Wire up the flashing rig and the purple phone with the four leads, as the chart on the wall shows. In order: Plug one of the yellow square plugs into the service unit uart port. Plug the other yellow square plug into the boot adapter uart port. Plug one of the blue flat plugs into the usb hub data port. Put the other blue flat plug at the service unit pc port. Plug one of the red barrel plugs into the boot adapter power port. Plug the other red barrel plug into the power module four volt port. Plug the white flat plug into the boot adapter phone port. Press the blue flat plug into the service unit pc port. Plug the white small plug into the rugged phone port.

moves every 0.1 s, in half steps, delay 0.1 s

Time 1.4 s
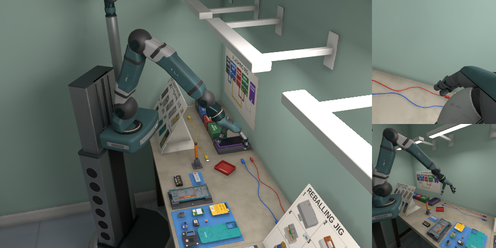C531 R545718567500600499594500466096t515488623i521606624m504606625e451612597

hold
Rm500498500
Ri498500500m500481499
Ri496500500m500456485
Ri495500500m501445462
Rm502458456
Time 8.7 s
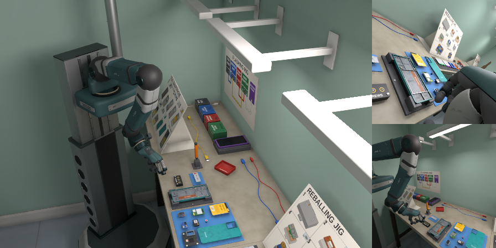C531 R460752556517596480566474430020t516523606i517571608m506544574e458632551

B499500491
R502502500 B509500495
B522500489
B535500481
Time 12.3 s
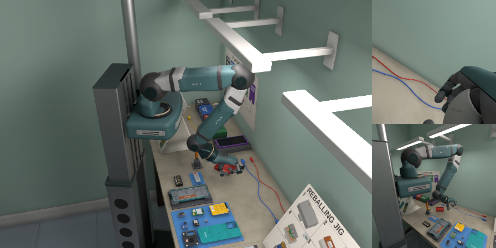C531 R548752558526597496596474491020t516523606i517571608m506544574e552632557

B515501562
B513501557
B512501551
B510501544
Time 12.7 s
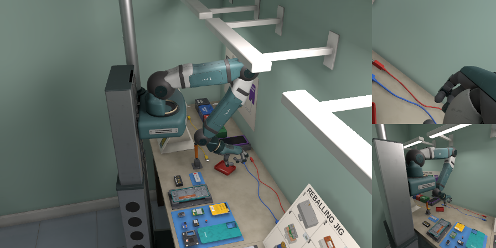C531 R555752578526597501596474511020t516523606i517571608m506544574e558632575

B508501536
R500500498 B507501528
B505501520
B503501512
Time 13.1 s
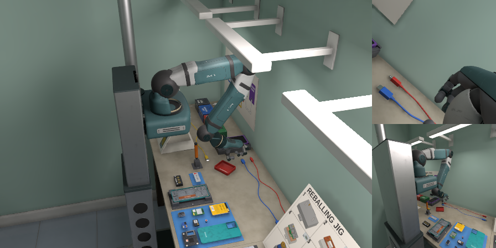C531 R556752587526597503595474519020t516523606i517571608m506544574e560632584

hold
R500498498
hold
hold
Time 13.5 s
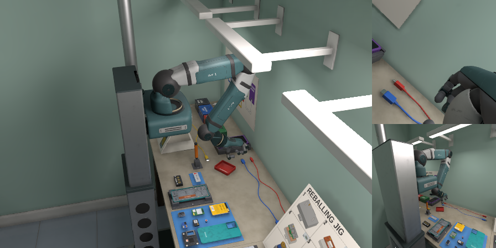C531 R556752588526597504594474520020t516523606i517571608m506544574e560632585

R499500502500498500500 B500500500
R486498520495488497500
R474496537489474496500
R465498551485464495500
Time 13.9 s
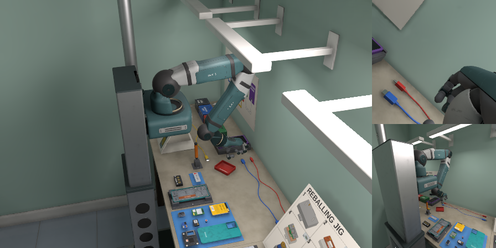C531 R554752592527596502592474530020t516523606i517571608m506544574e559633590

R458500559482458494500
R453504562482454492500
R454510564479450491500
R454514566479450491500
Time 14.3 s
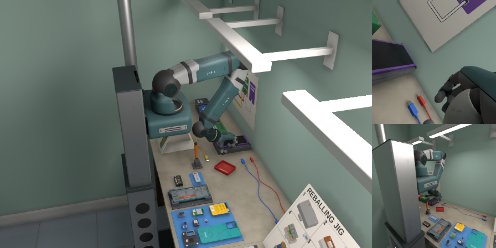C531 R546752603532595498577475558020t516523606i517571608m506544574e553636607

R454516566479450491500
R454518564481450488500
R453518562481450488500
R455516562483452488500
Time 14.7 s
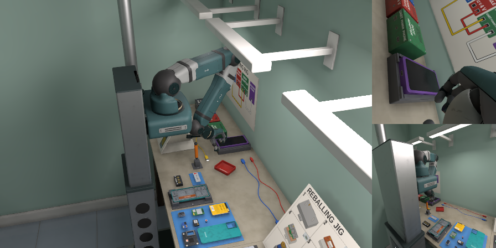C531 R537756616541591497547481586020t516523606i517571608m506544574e542638625

R456516560485454487500
R461516554485458487500
R469516551485462489500
R476518545488468491500
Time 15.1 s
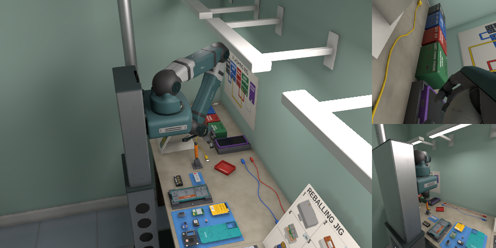C531 R529759629550586501514491599020t516523606i517571608m506544574e529639636

R481520541488472491500
R486520538488474491500
R491518533488480493500
R494512520493488497500
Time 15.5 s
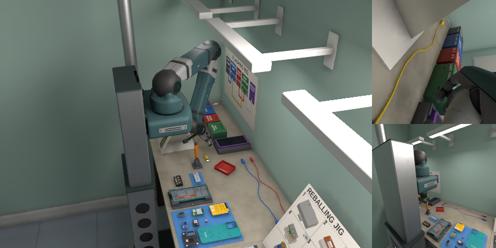C531 R526764639557582504491501600020t516523606i517571608m506544574e523638641

hold
hold
hold
R491500531487498513500
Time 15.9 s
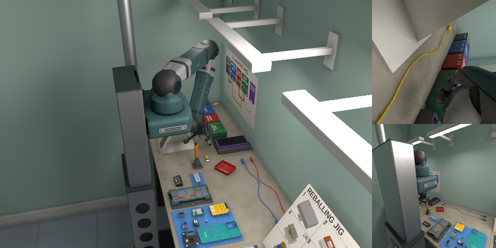C531 R525764639557582504489502599020t516523606i517571608m506544574e522638641

R482502562471494525500
R473500586459496534500
R463496603454504540500
R457492613462520540500
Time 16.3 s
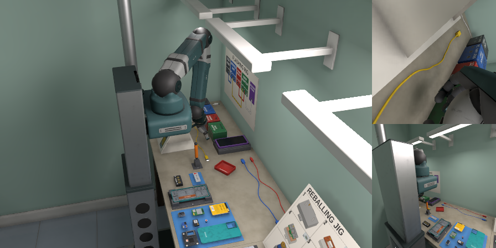C531 R520766656536591481484526595020t516523606i517571608m506544574e511621643

R453488616475536535500
R452488612493552530500
R453488606506566527500
R454490601514570525500
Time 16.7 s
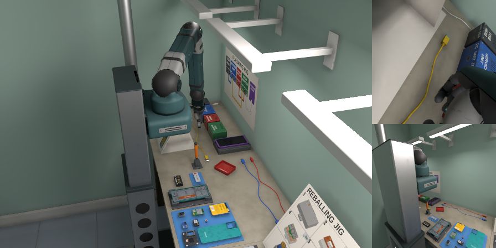C531 R509763679502594467512532594020t516523606i517571608m506544574e501619646

R455494599520568524500
R458500592526562523500
R464504582530554522500
R469506571531544519500
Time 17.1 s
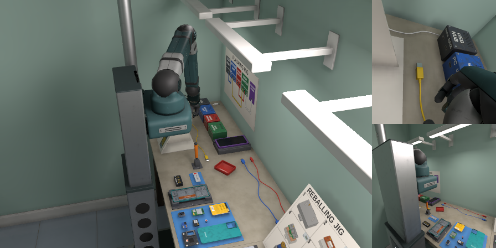C531 R499763703472596493553521582020t516523606i517571608m506544574e495624649

R476508557533536517500
R480508546528528516500
R486506536524522513500
R492504520514512507500
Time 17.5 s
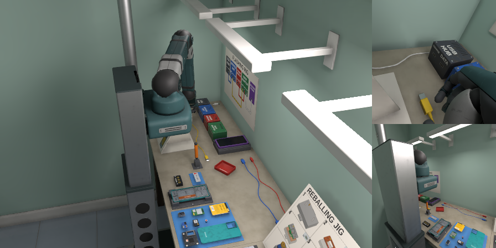C531 R495764713464592515565513574020t516523606i517571608m506544574e492630651

hold
hold
hold
R506516507509496496500
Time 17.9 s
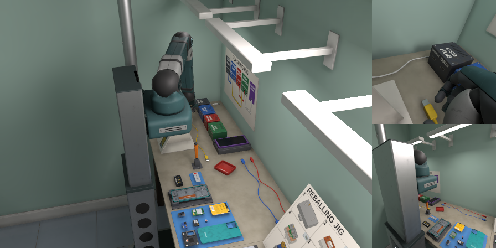C531 R495765714463591519566511574020t516523606i517571608m506544574e492631652

R510532514514492490500
R510536514514492490500
R506532509511496493500
R505528503505498497500
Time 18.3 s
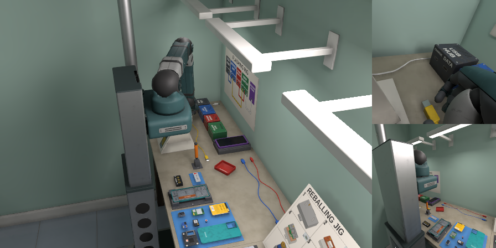C531 R496772717468591525563501578020t516523606i517571608m506544574e493641653

R502522500
R502512500502500500500
hold
R500502498
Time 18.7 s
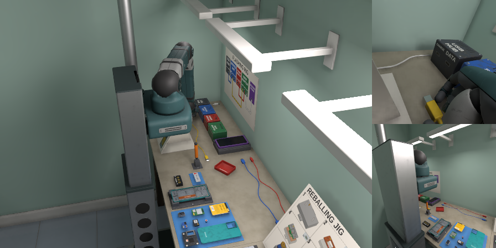C531 R497774717468591526563500578020t517522606i517571608m506544574e493644653

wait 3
R500504500
hold
Ri500501500
hold
Rt500500501
Rt501505500i501496500
hold
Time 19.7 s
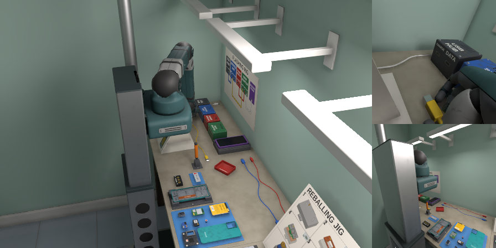C531 R497775717468591526563500578019t517523606i517571607m506544574e493644653

Ri500495500
Ri500495500
Ri500495500
Rt500502500i501495500
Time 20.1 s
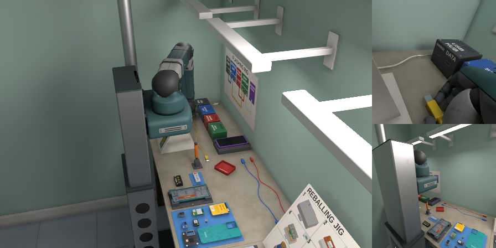C531 R497775717468591526563500578012t518527606i518564607m506544574e493644653

Rt500503500i501495500
R500504498t500504500i501495500
Ri500495500
Rt499503499i500497498
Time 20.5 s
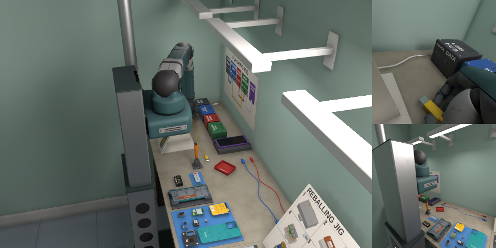C531 R497775717468591526563500578007t518530606i519560608m506544574e493644653

Rt500511495i501490494m500500498
Rt502518490i504484489m500500497
Rt502519490i504482489m500500497
R500502500t502521489i504480488m500500497
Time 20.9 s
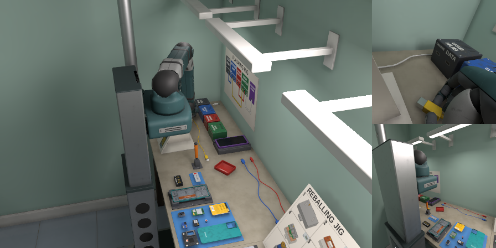C531 R497775717468591526563500578004t518533605i518559607m506544571e493644653

Rt502521488m500500497
Ri504480486m500500497
R500500500m500500497
R498482500497504505500
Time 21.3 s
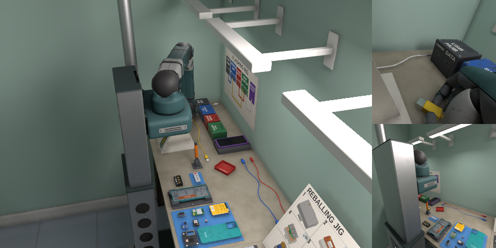C531 R497775717468591526563500578003t518533606i519559608m506544567e493644653

R498464500496510509500t502519488i504481487m500500497
R496464501492520520500t502515491i503484490m500500497
R492480500487534532500t501511493i502487492
R490492502484544539500t500509495i502489494m500501497
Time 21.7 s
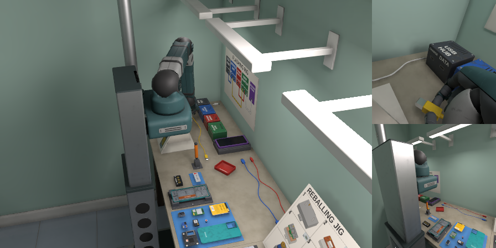C531 R495768717459587526573515566003t518533606i518559608m506544564e493637652

R491496504482550539500
R492496502480552538500t501510494m500501499
R496496501480554536500t501512493i503486492
R499494504481554531500t501515491i503484490
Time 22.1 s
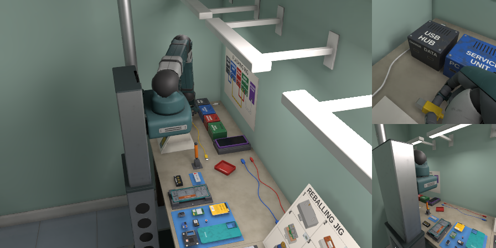C531 R493767718446576536584548525004t518533606i518559608m506545562e491635652

R501492506480552527500t502517490i504482488
R504490507479552525500t502519488i504481486
R506490507480552521500t503521487i504479485
R505492505480550519500
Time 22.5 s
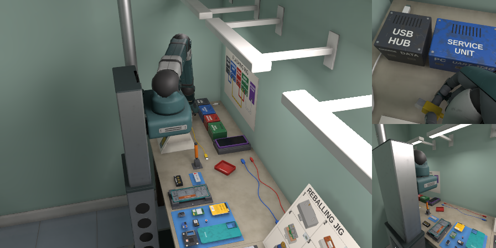C531 R494765720448572545577563489004t518533606i519559608m506545562e490634652

R503492505479548515500
R504492507480546513500
R506494507482546510500
R506494507481544508500
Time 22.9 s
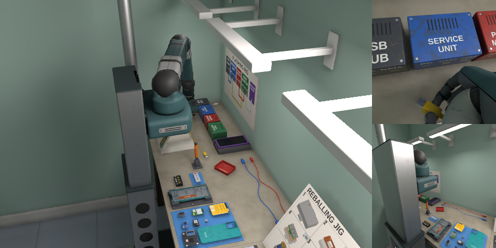C531 R495764721459575552557566450004t518533607i518559608m506545562e490635653

R506494509481540507500
R508496508482538504500
R510498508484538504500
R510500508484536502500
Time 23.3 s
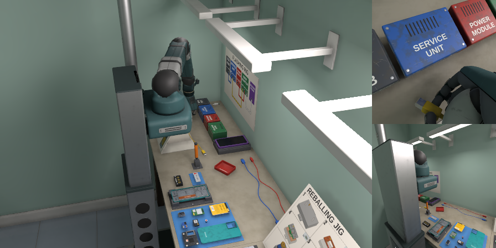C531 R497763723471580553539560430004t518533607i518559608m506545562e489640653

R511500510484534502500
R511502510485532499500t502519487i505480486
R512504509485532499500t501516490i503484489m500501499
R511512510485530499500t501512493i503487492m500501498
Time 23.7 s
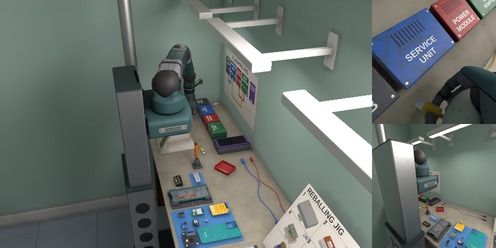C531 R501764725485587548517550415004t518533606i519559608m506545562e490650653

R508522508487524499500t500509495i502489494m500500499
R505528503494514499500
R502526500m500500501
R500516500
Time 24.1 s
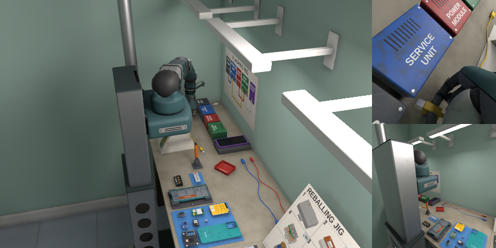C531 R502770726490589545509546411004t518533606i519559608m506545562e489664652

hold
hold
hold
Rt501507497i501492495
R500498500500500500500t500502499i500497499
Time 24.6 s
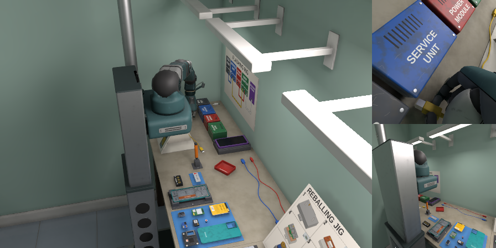C531 R501770726490589545509546412004t518533607i519559608m506546562e489665651

Rt500499500i500501500
Rt500497500i500503500
Rt500495500i500505500
Rt499490499i499513499m500499505
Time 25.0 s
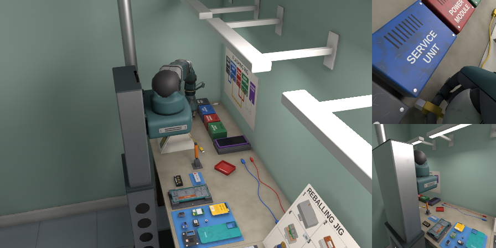C531 R501770726490589545509546412009t518530607i518562609m506546562e489665651

Rt499492500i498510499m500499506
Ri499506499m500498508
Rm500499507
Rm500500505
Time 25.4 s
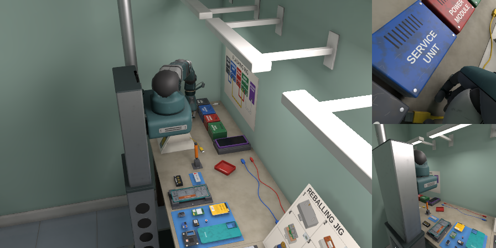C531 R501770726490589545509546412020t517522606i517571608m506543570e489665651

Rm500500504
Rm500500502
R500494500
R500476500502494501500
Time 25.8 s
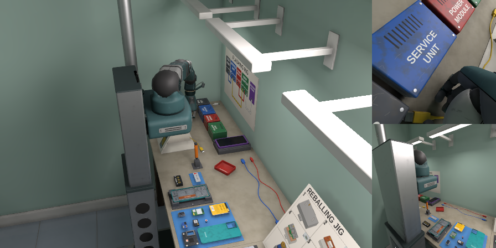C531 R501770726490589545509546412020t517522606i517571608m506544574e489664652

R498460499505484503500
R495456495509468504500
R490464492514450505500
R488468491515438505500
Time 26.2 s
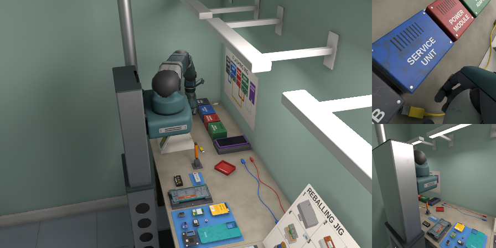C531 R500761725476585547529552420020t517522606i517571608m506544574e490646653

R488470491517430502500
R488470491518426500500
R486470493518424498500
R490472494519424493500
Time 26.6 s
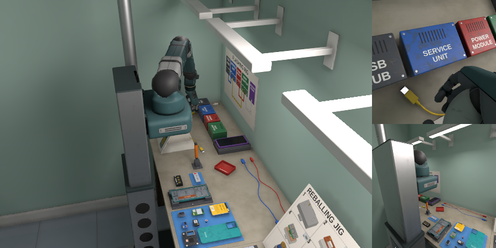C531 R496755723454579540561561449020t517522606i517571608m506544574e490632652

R495478495519424492500
R501482496518424488500
R505486497517426486500
R510490500516426482500
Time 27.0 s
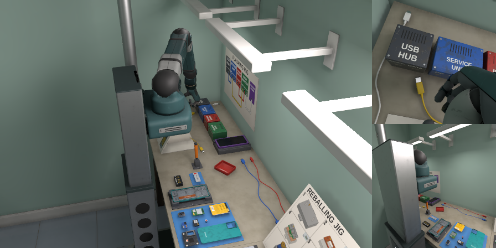C531 R495750722443579520581559500020t517522606i517571608m506544574e492625650

R513494501516426480500
R517496502515426476500
R519498504514428474500
R521500503514428472500
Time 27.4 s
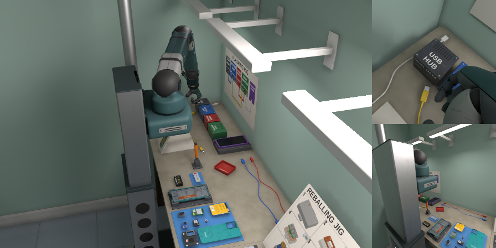C531 R499750722454589497572540557020t517522606i517571608m506544574e494624649

R521500503513428468500
R519500504513430466500
R517502504510432465500
R514506505510434463500
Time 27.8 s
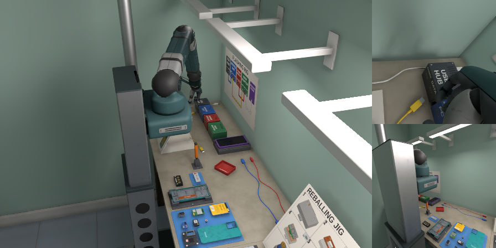C531 R504750722478597488544521587020t517522606i517571608m506544574e495623649

R510512506512436462500
R501518506510442463500
R494526508510448465500
R484540510511452469500
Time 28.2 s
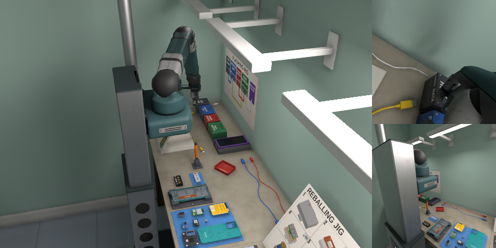C531 R507754724515599494499506600020t517522606i517571608m506544574e494626650

R478550511510458471500
R476550510509466477500
R475542508508474482500
R484524504506486490500
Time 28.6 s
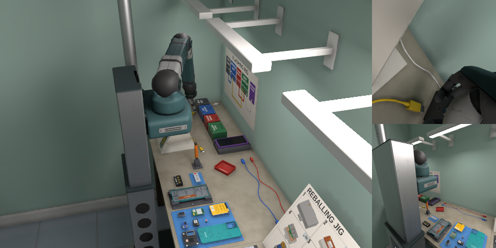C531 R503763726531595506475502597020t517522606i517571608m506544574e490636653

R494508501501496498500
hold
hold
R500514502503496495500
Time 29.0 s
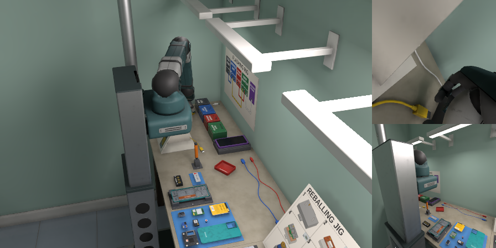C531 R502765727534594508471502596020t517522606i517571608m506544574e490638653

R501528506506490490500
R501532506506492492500
R501530504505496495500
R500524502
